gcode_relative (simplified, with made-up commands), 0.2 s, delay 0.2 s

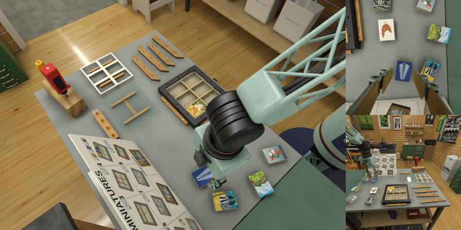R 760 -292 890, 0 0 -100, 20 98 0, 68. Base. Camera 976 -209 1583, -32 -39 -86, -78 62 1

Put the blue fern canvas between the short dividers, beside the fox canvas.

G91 G1 X-0.1 Y0.0 Z-18.1 A0.0 B0.0 C0.0 S63.9
